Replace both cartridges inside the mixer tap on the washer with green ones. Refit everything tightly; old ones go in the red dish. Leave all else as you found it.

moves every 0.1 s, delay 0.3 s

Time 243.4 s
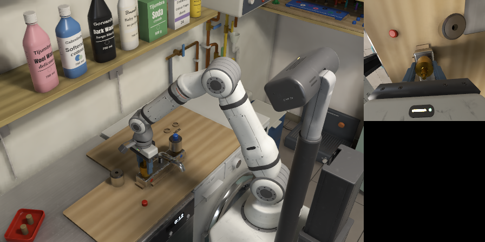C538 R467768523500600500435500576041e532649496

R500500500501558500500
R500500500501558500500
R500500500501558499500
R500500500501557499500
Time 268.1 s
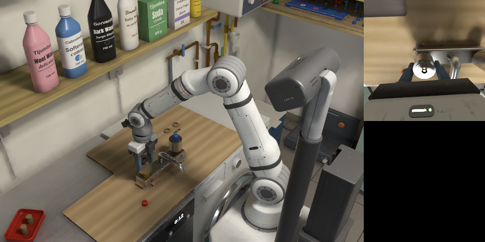C538 R467762523500600500559500581053e535647494

R500511500500505500500
R500511500499505500500
R500514500499505500500
R500516500500505499500
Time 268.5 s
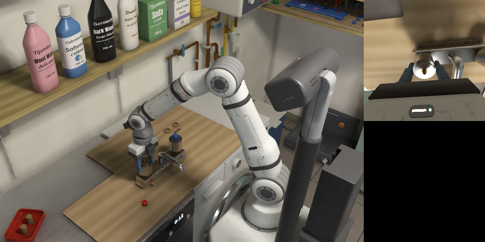C538 R467764523500600501564500577053e534647494

R498501501500499500500
hold
hold
hold
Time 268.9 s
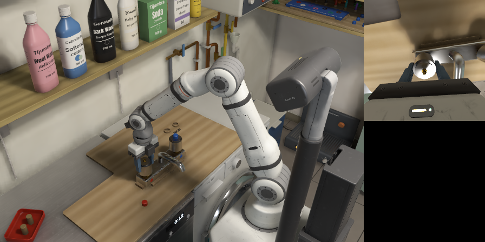C538 R467764523499600500569501573053e534647495

hold
hold
R500500500500500500500
hold
hold
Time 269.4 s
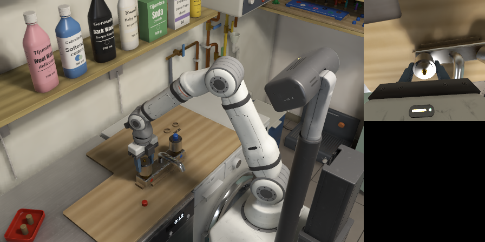C538 R467764523499600500567500574053e534647495

hold
R500500500500500500513
hold
hold
hold
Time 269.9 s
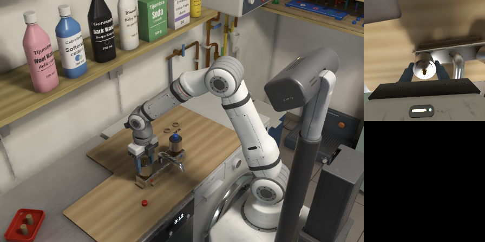C538 R467764523500600500567500574053e534647495

hold
R499496500
R499491501
R499485501
R500480500
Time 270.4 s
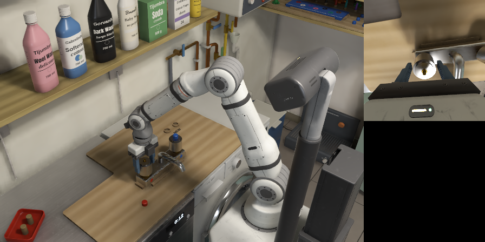C538 R467764523500600500567500574066e534647495

R500477500
R501477499500500500470
R507483495500501500500
R514491488500502500500
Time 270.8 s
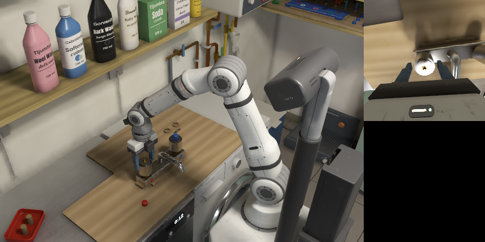C538 R467759523499600500567500574066e537646494

R520502477500503500500
R522511468500504500500
R516519462500504500500
R507524461500503500500
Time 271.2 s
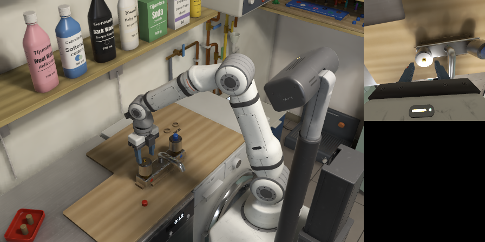C538 R469752521499600500568500573048e542643491

R495529463500503500500
R487531466500503500500
R483530472500503500500
R483529478500503500500
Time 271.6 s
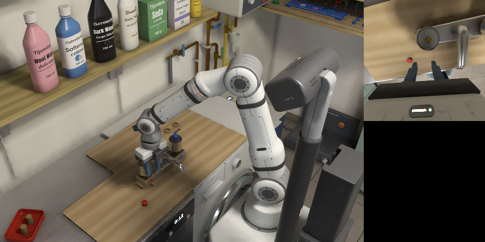C538 R476758507499600500572500570036e546642486

R487525486499504500500
R491520493499503500500
R496511498
R499504499500501501500
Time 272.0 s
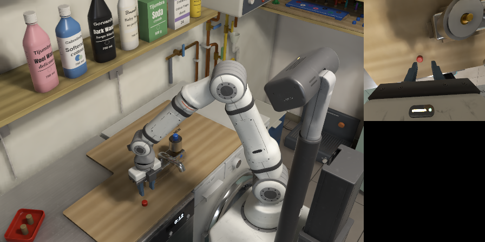C538 R470771495499600501575500566036e535646484

hold
hold
hold
R500505501500499500500
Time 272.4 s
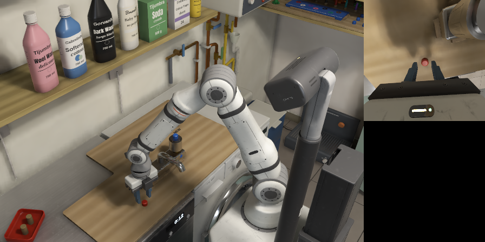C538 R468776493499600500577500564036e529648484

R501510500500498499500
R501513500
R500513500
R501511500
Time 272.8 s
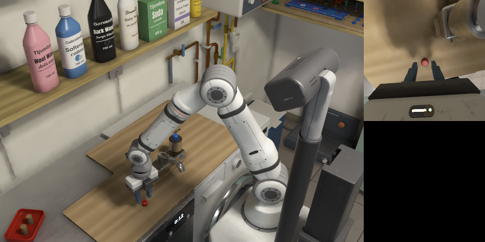C538 R468778493499600500576501564036e529648484

R500507500
hold
R500501500
R500500500500500500464
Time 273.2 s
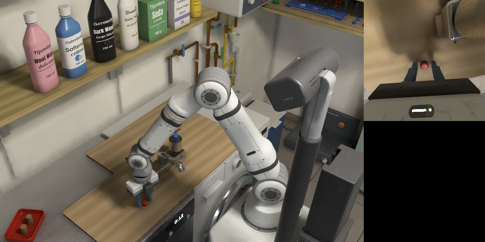C538 R468783493500600500576500565036e525651484

hold
hold
hold
hold
hold
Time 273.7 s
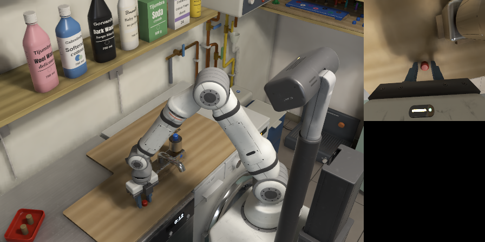C538 R468783493500600500576500565029e525651484

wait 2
R500492500
R500484500
R500476501
R500473503
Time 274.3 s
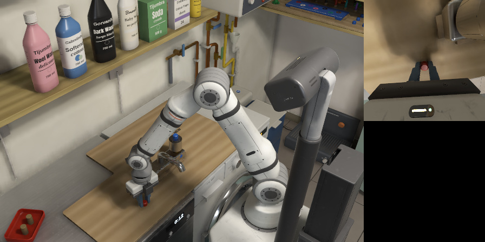C538 R468783493500600500576500565021e525651484

R500466508
R500461514
R500459522
R499461528
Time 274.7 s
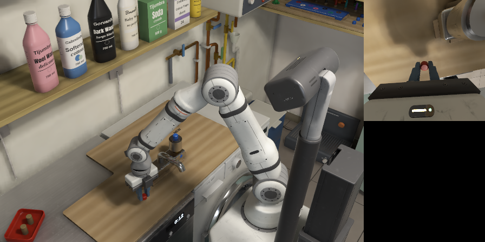C538 R468773494500600500576500565021e530648484

R499466534
R499472537
R499479540
R499487540
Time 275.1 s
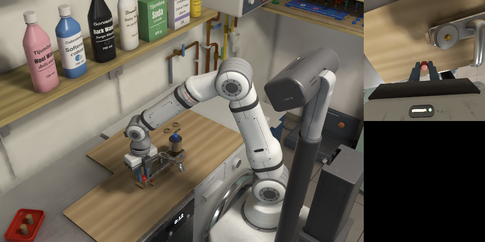C538 R468757503500600500576500565021e540644485

R499498532
R499506522
R499508511
R500506504
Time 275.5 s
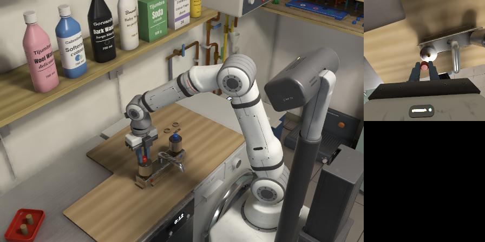C538 R467749519500600500576500565021e542643490

hold
hold
R500500500
hold
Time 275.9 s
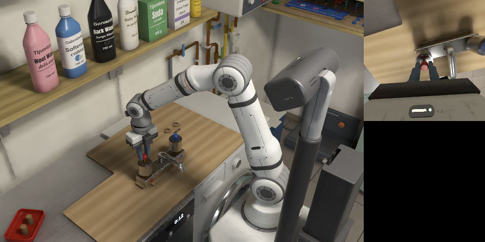C538 R467752523500600500576500565021e540644492

hold
R501501499
R501504499500499500500
R501505499
R500506500
R500506500
R500506500
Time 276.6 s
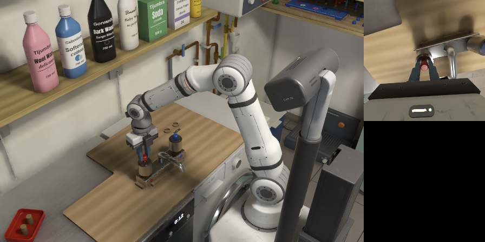C538 R467753523500600500575500566021e540645492

R500506500
R500505500
R500507500
R500510500
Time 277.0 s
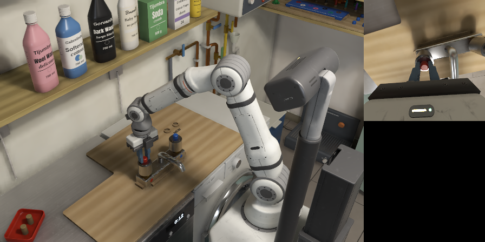C538 R467755523500600500575500566021e539645493

R500512500
R500514500
R500516500
R500518500
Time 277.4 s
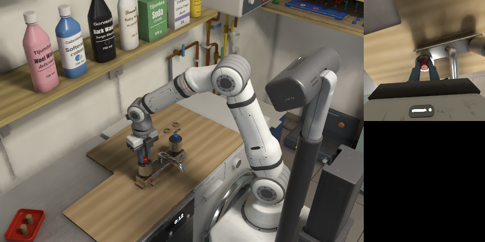C538 R467756523499600501575500566021e538645493

R500520500
R498501501500500500500
R499501500
R499501500500500500500
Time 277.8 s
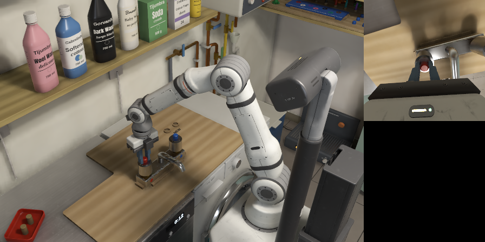C538 R467756523499600501575500566021e538645493

hold
hold
hold
R500500500
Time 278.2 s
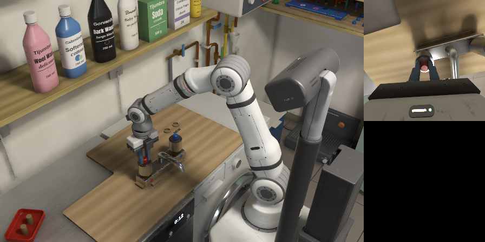C538 R467756523499600501575500566021e538645493

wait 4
R500500500500500500513
hold
hold
R500500500
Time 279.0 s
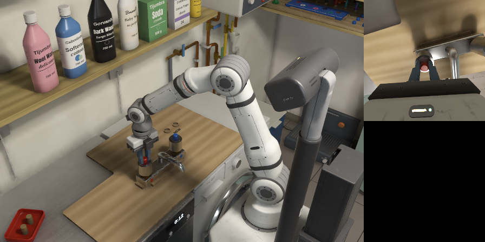C538 R467756523499600500575500566021e538645493

R500498500
R500496500
R501491500
R501486500
R502480498500500500526
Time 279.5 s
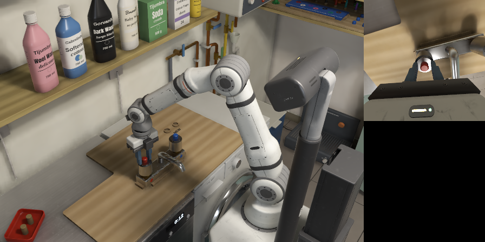C538 R467756523499600500575500566034e538645493

R504477495
R509472490
R515467484
R519465480
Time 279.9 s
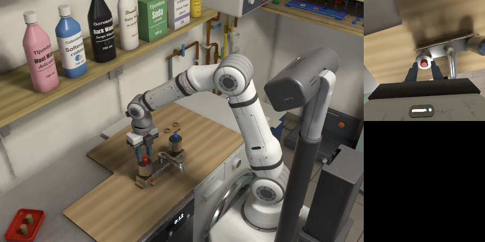C538 R467751523499600500575500566034e541644492

R521468478
R519476480
R515485484
R509492490
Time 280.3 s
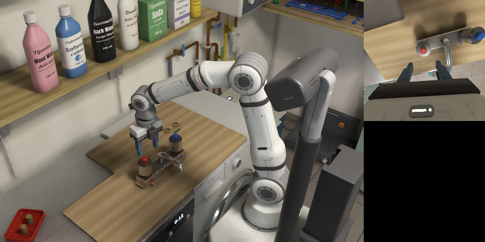C538 R473739517499600501575500566060e552640486

R504497496
R501500499
hold
hold
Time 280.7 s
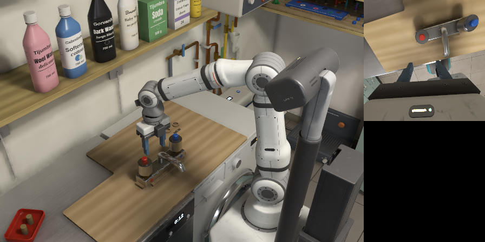C538 R479731510499600501575500566060e561638482

hold
hold
hold
hold
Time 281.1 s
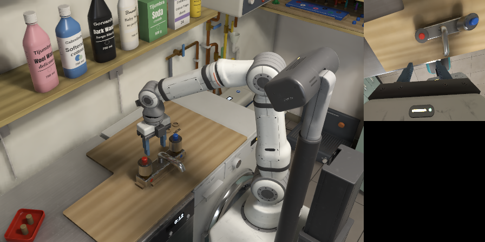C538 R479731510499600500575500566060e561638482

hold
hold
hold
hold
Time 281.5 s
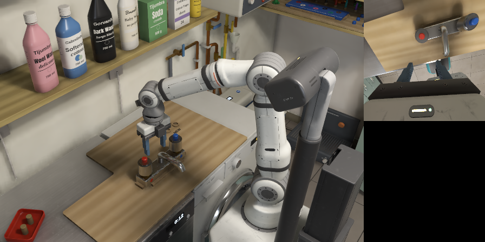C538 R479731510499600500575500566060e561638482

done
